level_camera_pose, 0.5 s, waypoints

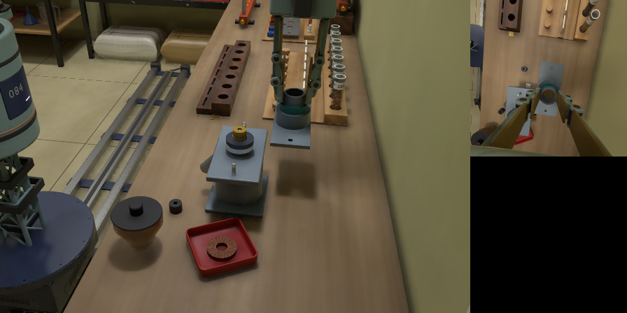R 130 428 859, 0 100 -1, 99 0 -14, 45. Camera 637, 1 57 82, 100 -1 0
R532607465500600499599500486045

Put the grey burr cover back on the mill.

R513592450500600500599500486035
